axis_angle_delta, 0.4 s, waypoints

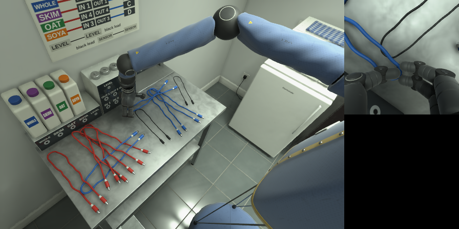R 862 196 18, 0 1 -100, -73 68 0, 0, tips 0 -14 159, 15 5 160, -15 4 160. Base. Camera 219 534 898, 44 -46 -77, -63 -77 10

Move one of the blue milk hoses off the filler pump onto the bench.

position: -1.0 0.0 8.3; rotation: 0.04 1.00 0.09 0.1; thumb: 0.0 1.0 -0.5; index: 0.0 -0.9 -0.5; middle: 0.0 -0.7 -0.4
